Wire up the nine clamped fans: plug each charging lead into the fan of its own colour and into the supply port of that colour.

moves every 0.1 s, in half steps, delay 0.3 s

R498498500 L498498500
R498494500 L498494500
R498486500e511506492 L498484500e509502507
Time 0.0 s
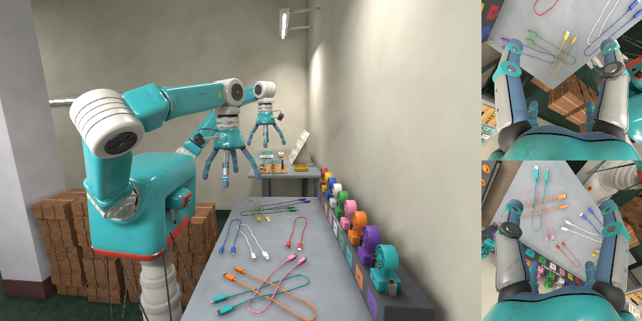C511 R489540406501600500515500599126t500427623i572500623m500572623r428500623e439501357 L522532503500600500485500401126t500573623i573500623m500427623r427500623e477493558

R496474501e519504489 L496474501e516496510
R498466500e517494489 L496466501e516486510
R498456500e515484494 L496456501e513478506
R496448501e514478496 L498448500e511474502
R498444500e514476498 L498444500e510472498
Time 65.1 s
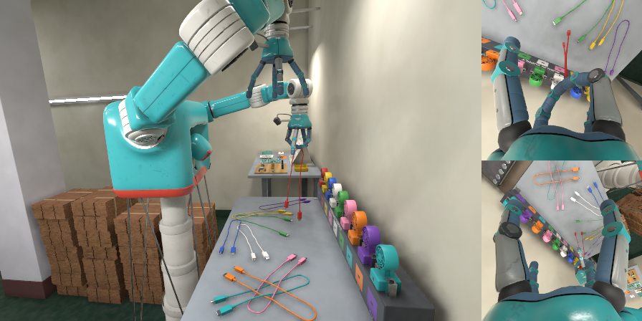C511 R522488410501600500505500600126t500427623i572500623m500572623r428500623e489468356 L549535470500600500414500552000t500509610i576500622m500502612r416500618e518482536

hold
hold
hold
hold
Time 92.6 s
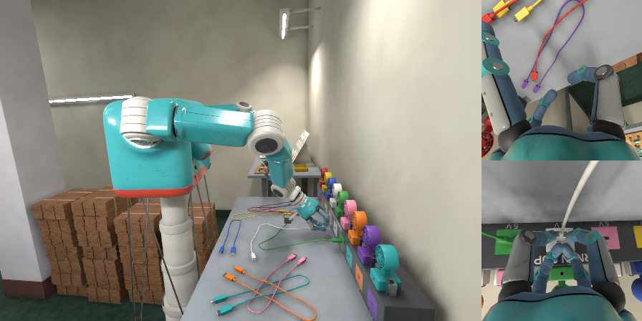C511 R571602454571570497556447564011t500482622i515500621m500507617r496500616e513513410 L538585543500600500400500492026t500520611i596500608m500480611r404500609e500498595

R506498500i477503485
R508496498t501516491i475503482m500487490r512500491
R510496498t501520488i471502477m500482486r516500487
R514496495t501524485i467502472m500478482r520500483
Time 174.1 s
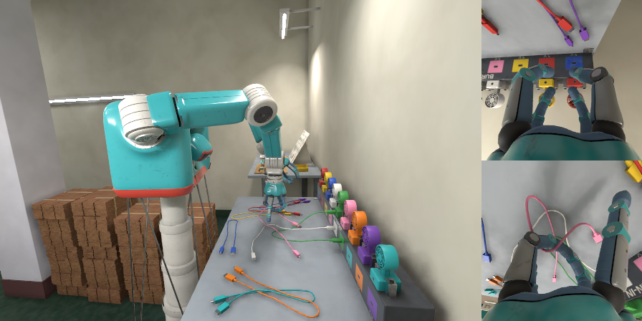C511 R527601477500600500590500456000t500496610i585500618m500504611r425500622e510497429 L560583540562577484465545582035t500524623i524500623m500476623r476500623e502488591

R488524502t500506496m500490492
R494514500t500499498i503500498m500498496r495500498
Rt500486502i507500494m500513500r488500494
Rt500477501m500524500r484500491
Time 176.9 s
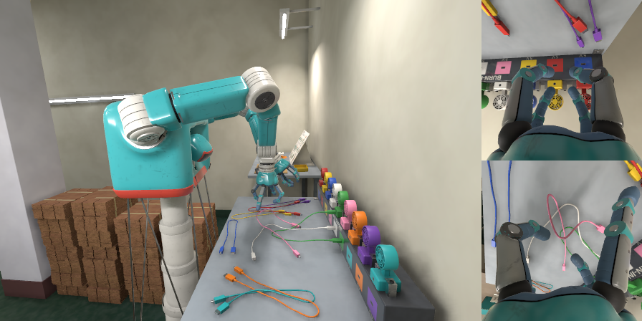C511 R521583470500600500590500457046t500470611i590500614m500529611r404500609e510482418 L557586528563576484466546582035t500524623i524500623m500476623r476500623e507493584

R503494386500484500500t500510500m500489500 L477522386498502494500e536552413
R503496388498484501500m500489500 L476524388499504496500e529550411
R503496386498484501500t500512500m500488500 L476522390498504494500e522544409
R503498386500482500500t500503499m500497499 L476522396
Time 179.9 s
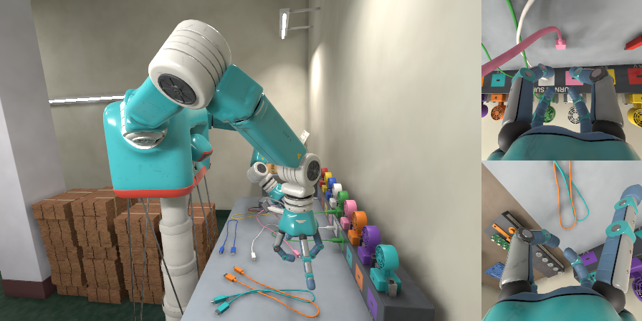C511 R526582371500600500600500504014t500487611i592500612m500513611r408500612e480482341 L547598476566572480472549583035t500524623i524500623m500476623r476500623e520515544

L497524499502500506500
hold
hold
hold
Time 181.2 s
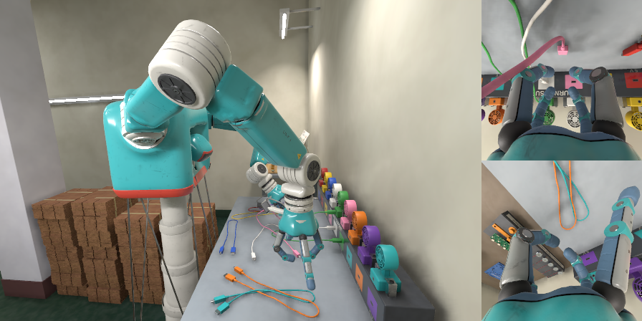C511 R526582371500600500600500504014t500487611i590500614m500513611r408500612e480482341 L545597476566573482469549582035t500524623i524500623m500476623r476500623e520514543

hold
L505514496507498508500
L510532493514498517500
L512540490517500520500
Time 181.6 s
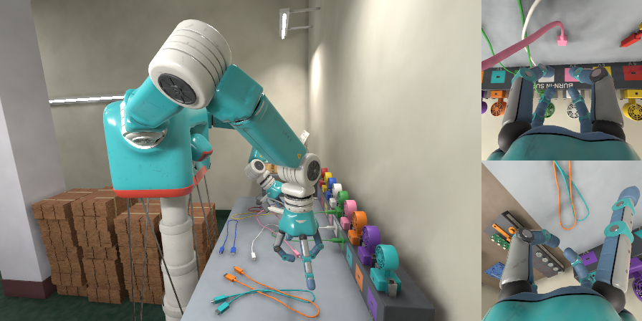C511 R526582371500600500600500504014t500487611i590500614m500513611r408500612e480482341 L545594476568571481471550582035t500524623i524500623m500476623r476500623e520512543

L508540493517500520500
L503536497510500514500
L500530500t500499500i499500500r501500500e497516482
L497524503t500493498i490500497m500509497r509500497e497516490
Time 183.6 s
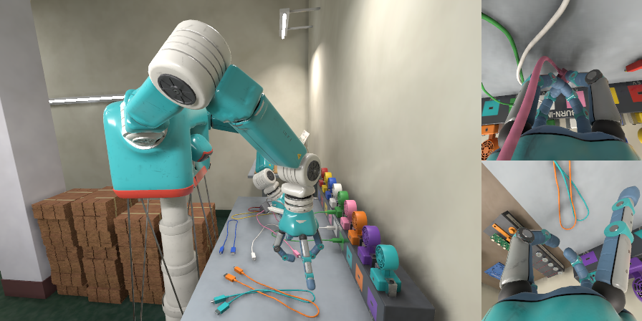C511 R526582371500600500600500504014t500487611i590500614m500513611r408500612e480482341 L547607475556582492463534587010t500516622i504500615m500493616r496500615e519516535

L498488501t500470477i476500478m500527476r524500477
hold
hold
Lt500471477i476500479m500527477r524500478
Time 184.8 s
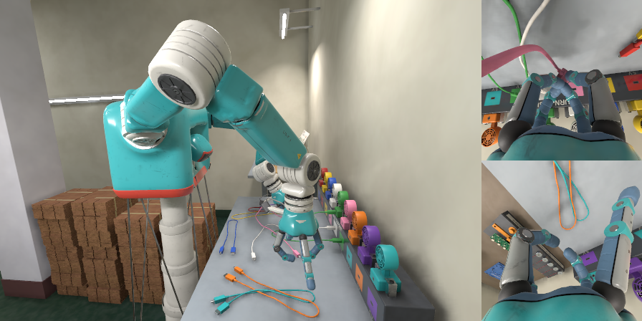C511 R526582371500600500600500504014t500487611i590500614m500513611r408500612e480482341 L547600475557582491464534587010t500516622i504500615m500493616r496500615e520511536

L492482502t500508501i521500508
L496492501496502495500r487500504
Li506500501
L498498501500500500500
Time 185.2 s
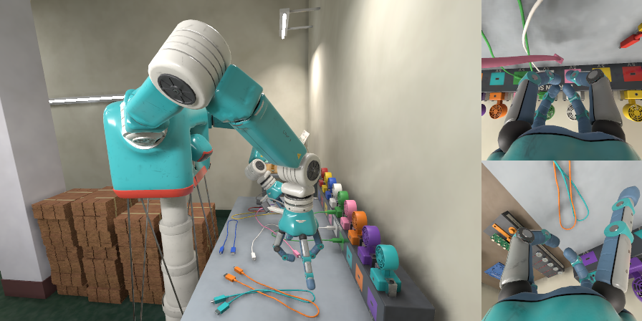C511 R526582371500600500600500504014t500487611i590500614m500513611r408500612e480482341 L544594476568571482470550581027t500522623i518500622m500481622r482500622e520511542

hold
Lt500499500
hold
L498500501501500502500
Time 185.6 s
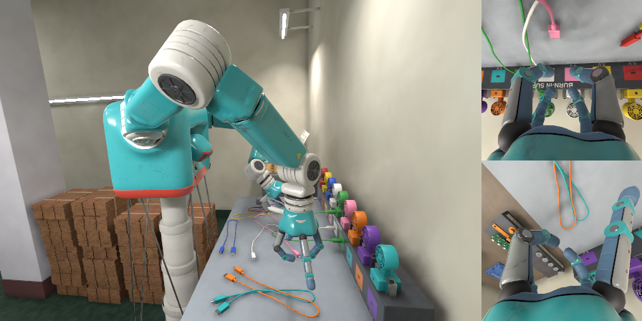C511 R526582371500600500600500504014t500487611i590500614m500513611r408500612e480482341 L544594476568571481471550581035t500525623i524500623m500477623r476500623e520511542

L492516494507500508500
L488536487514500517500
L487546485517502520500
L490548488517502520500
L494542494512500513500
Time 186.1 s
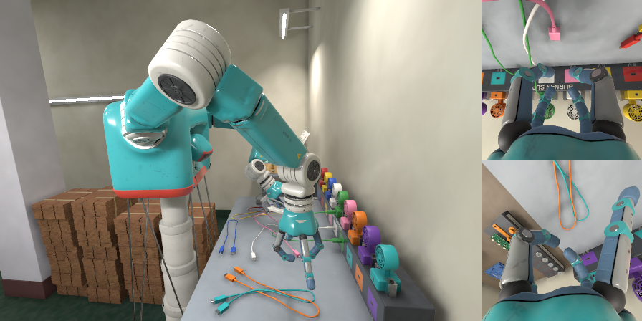C511 R526582371500600500600500504014t500487611i590500614m500513611r408500612e480482341 L544596475566573483469547582034t500524623i524500623m500477623r476500623e520512541

L496534499t500498500i498500500m500501500r502500500
L496526501500500500500t500493498i491500497m500509497r510500497e496518493
L496518501t500498500i498500500m500501500r502500500
Lt500492497i489500496m500511496r511500495
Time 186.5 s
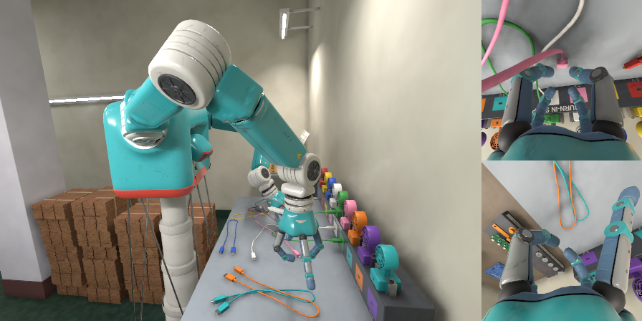C511 R526582371500600500600500504014t500487611i590500614m500513611r408500612e480482341 L542607473556583492464533587034t500524623i524500623m500477623r476500623e519518534

Lt500502501i503500502m500497502r497500502
Li504500502m500501502r501500502
Lt500494498i493500497m500506498r506500498
Lt500477487i471500481m500529480r529500480
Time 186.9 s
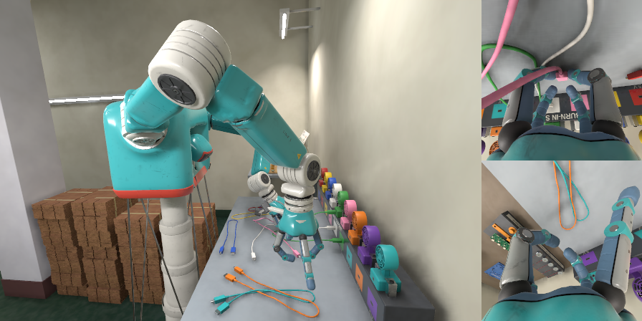C511 R526582371500600500600500504014t500487611i590500614m500513611r408500612e480482341 L541611473556583491464533587025t500520622i519500621m500481622r482500622e518519533

L498500501t500466475i458500463m500541461r541500461
L498496501t500473482i465500473m500528477r527500477
L498486501t500474482i466500473m500523482r522500483
L500472500t500473481i465500472m500523481r522500482
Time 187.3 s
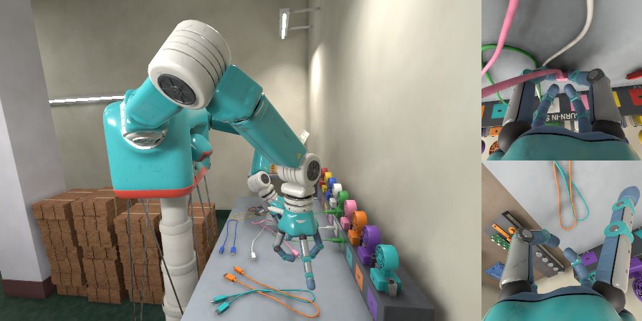C511 R526582371500600500600500504014t500487611i590500614m500513611r408500612e480482341 L541611473556583491464533587009t500516622i516500620m500494616r495500616e518519533

L500458500t500472480i465500471m500524479r523500480
L500452500t500472479i464500469m500525477r524500478
L498468501t500471478i463500468m500526476r525500477
L498486501i463500467m500527475r525500476
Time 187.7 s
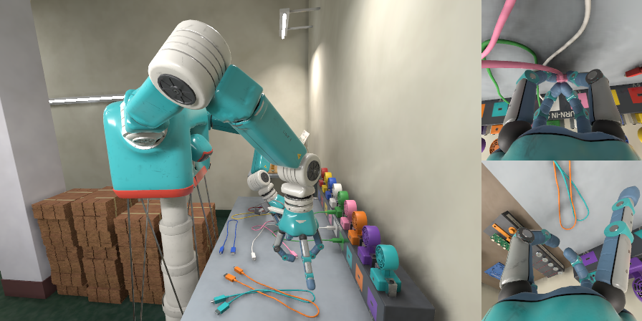C511 R526582371500600500600500504014t500487611i590500614m500513611r408500612e480482341 L541608473556583491464533587008t500516621i515500620m500495616r496500616e519518534

Lt500470477i462500466m500527474r526500475
Lt500470476i462500465m500528473r526500474
Lt500469475i461500464m500528472r527500473
L503496501t500468474i460500462m500529471r528500471
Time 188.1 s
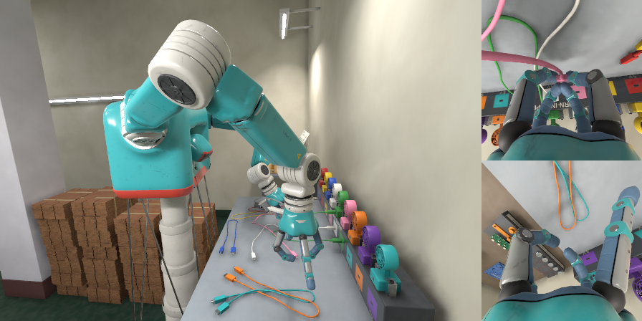C511 R526582371500600500600500504014t500487611i590500614m500513611r408500612e480482341 L541602474556583491464533587008t500516621i515500620m500495616r496500616e520513535

L519486507496498495500i460500461m500530470e502490506
L541480512495498489500t500467473i460500460m500530469r529500470e502486514
L569494521491496486500t500467472i459500459m500531468r529500468e501502523
L591514524490494482500t500467471i459500457m500531466r530500467e498524520
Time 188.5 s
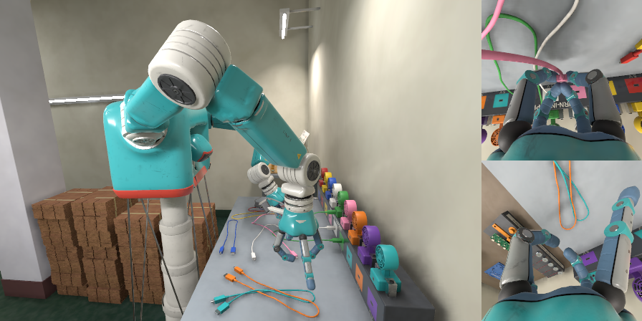C511 R526582371500600500600500504014t500487611i590500614m500513611r408500612e480482341 L543601474557582491464535587008t500516621i515500620m500495616r496500616e520512535

L593522515491494484500
L585516505491496486500
L568510498495498491500
L548502493
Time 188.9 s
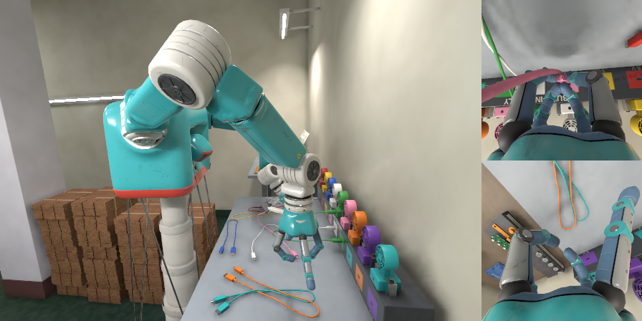C511 R526582371500600500600500504014t500487611i590500614m500513611r408500612e480482341 L561603478566574488466544583008t500516621i515500620m500495616r496500616e520516539

L524498495
L506496498
hold
L498496501
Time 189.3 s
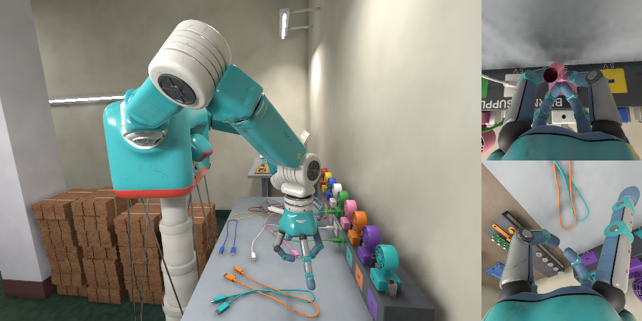C511 R526582371500600500600500504014t500487611i590500614m500513611r408500612e480482341 L573604477569571487467547582008t500516621i515500620m500495616r496500616e519519537

L498498501499498498500
L497498499501490491500
L495496497504484486500
L497496497503490489500
L502496499
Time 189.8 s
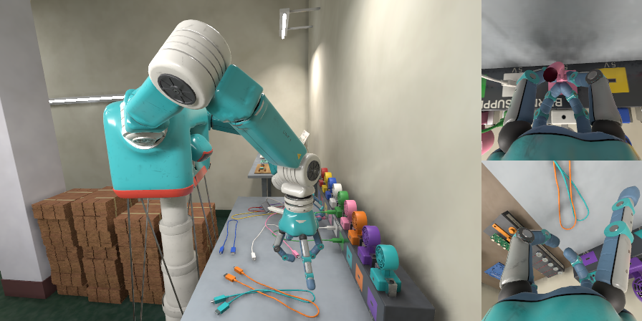C511 R526582371500600500600500504014t500487611i590500614m500513611r408500612e480482341 L573605477570571487466547581008t500516621i515500620m500495616r496500616e519520537

L504496501
L506496500e500496494
L506498498e500496492
L506498498
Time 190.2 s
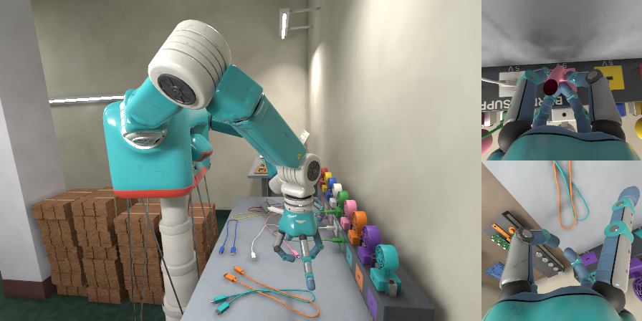C511 R526582371500600500600500504014t500487611i590500614m500513611r408500612e480482341 L573604476575566494464549580008t500516621i515500620m500495616r496500616e518522534

L508498498
L508496498
L508496498
L512498498
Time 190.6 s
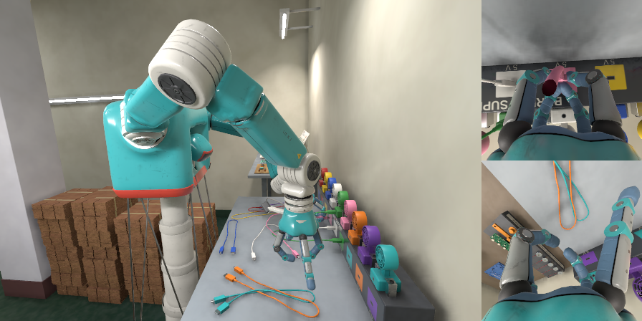C511 R526582371500600500600500504014t500487611i590500614m500513611r408500612e480482341 L575604476575566494464549580008t500516621i515500620m500495616r496500616e518522533

hold
L509498501
hold
hold
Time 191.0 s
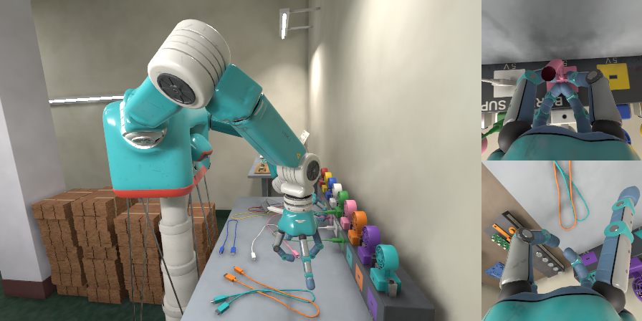C511 R526582371500600500600500504014t500487611i590500614m500513611r408500612e480482341 L576604476575566494464549580008t500516621i515500620m500495616r496500615e518522532

hold
L513498500500498494500
L517498501500498487500
L519496500500500485500
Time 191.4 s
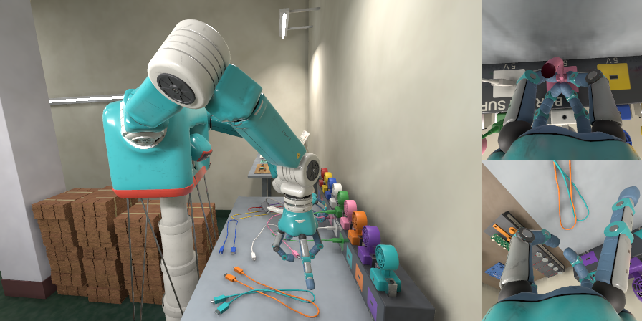C511 R526582371500600500600500504014t500487611i590500614m500513611r408500612e480482341 L576604476575566494464549580008t500516621i515500620m500495616r496500615e518522532

L521494502497500484500
L517496501498500486500
L519494500498500488500
hold
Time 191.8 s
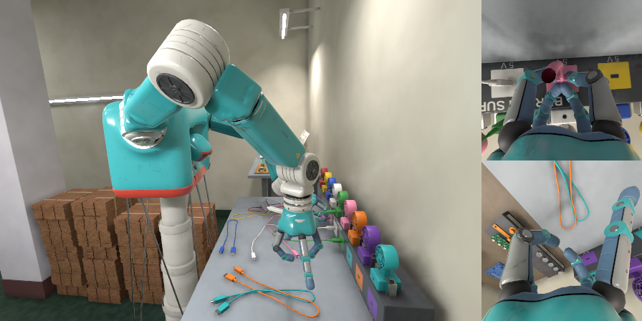C511 R526582371500600500600500504014t500487611i590500614m500513611r408500612e480482341 L577604476579561494467551579008t500516621i515500620m500495616r496500615e517524531

hold
L508496500499500498500t500473481i465500471m500526477r524500477
L498496501500500500500t500490495i485500493m500510494r510500494
L498498501t500501500i500500501m500499500r499500500
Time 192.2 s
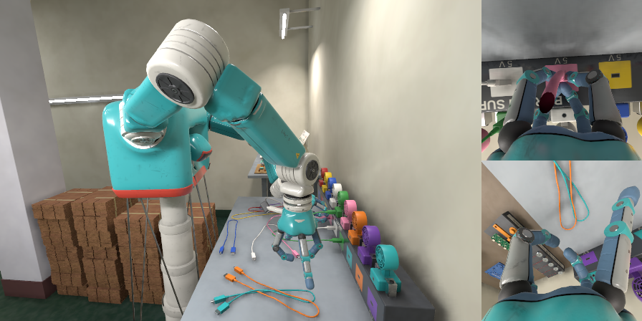C511 R525582371500600500600500504014t500487611i590500614m500513611r408500612e480482341 L577604476582557493470554579007t500515621i515500620m500495616r496500615e516526531

L496496501m500500499r500500499
L480482504t500501499i500500499m500500499r499500499
L460466506500504500500t500501499i501500499m500499499r499500499e512466519
L435456507499518503500t500506500i506500499m500491502r489500502e517446541
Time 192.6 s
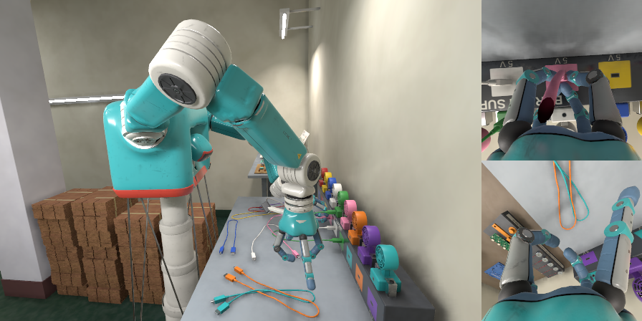C511 R526582371500600500600500504014t500487611i590500614m500513611r408500612e480482341 L577604476582557493470554579012t500518622i517500621m500492617r495500617e517526532

L422452499500534506500t500507501i508500501m500487504r485500504
L424464469500546508500t500506502i508500502m500486505r484500506
L434476435500554508500t500504501m500489504r488500505
L444488413501560510500m500492503r492500503e504468478
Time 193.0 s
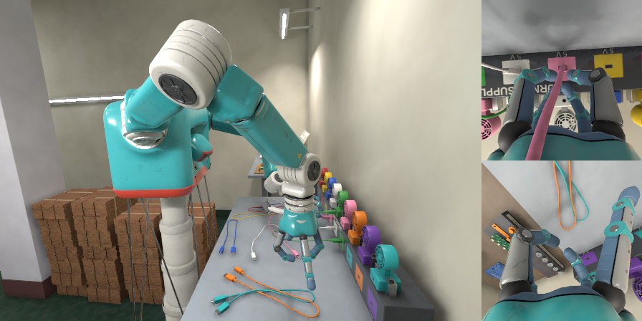C511 R526582371500600500600500504014t500487611i590500614m500513611r408500612e480482341 L567597477580558485477554581021t500522622i520500621m500488618r489500617e520516540

L449492403504564511500t500496500i498500501m500501501r501500501
L450500400505564511500i497500501m500503501
L453504402505562509500i496500500
L454510405504558507500t500496499i493500498m500507498r506500498
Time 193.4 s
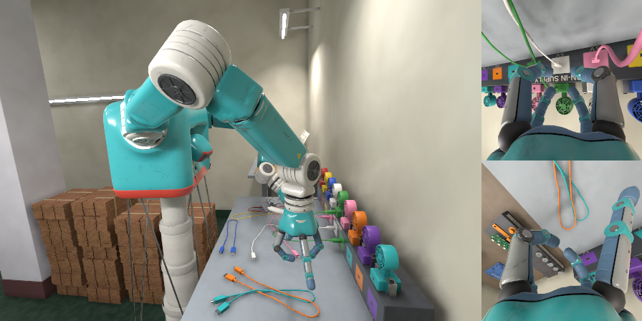C511 R526582371500600500600500504014t500487611i590500614m500513611r408500612e480482341 L553593461563563455508552585038t500527623i526500623m500475623r475500623e520509537

L458512410504550507500t500486494i479500490m500521490r520500490
L461512420504538505500t500495499i493500498m500508497r507500498
L467508435503528503500t500503501i504500502m500494502r495500502
L481504464503514501500m500488505
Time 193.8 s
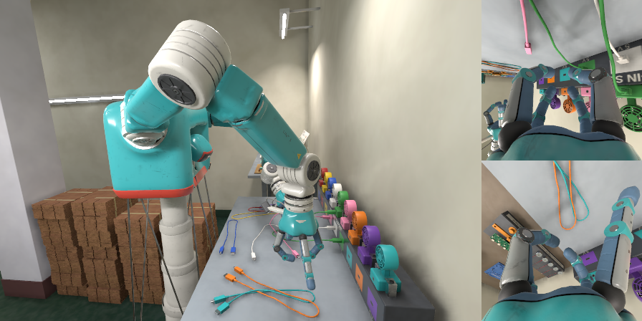C511 R526582371500600500600500504014t500487611i590500614m500513611r408500612e480482341 L543595442537568437538551577029t500522623i522500623m500479623r479500622e520508528

L493500490t500506502
L498496501500500500500t500502501
Lr498500501
L499502498
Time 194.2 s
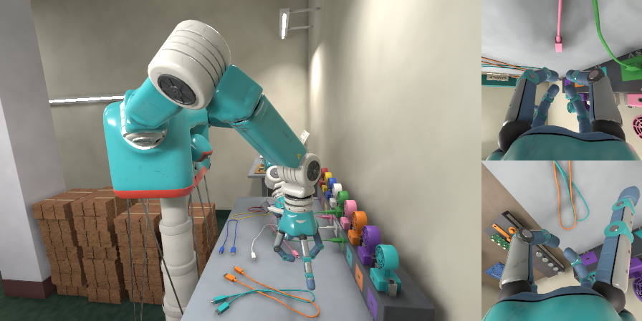C511 R526582371500600500600500504014t500487611i590500614m500513611r408500612e480482341 L536598429521571433553550569026t500520622i519500622m500481622r481500622e516509516

L498526488
L497552478
L499558482
L499550490t500498500i498500500m500502500r502500500
